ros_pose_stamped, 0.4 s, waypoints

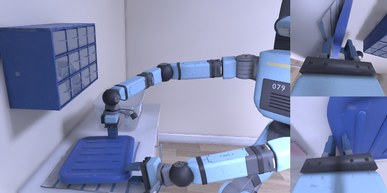R 727 -496 40, 2 5 -100, 63 77 5, 21. L 835 -198 44, 48 -84 -24, 7 -23 97, 37. Camera 1261 407 557, -59 -74 -31, -78 62 0
right_pose: {position: {x: 0.7265, y: -0.4960, z: 0.0401}, orientation: {x: 0.334, y: 0.942, z: 0.027, w: 0.002}}
right_gripper: {position: 0.0213}
left_pose: {position: {x: 0.8348, y: -0.1982, z: 0.0440}, orientation: {x: 0.765, y: 0.182, z: 0.174, w: 0.592}}
left_gripper: {position: 0.0372}

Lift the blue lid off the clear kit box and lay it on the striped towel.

right_pose: {position: {x: 0.7264, y: -0.4950, z: 0.0377}, orientation: {x: 0.334, y: 0.942, z: 0.015, w: 0.003}}
right_gripper: {position: 0.0005}
left_pose: {position: {x: 0.7972, y: -0.1325, z: 0.0575}, orientation: {x: 0.765, y: 0.182, z: 0.175, w: 0.592}}
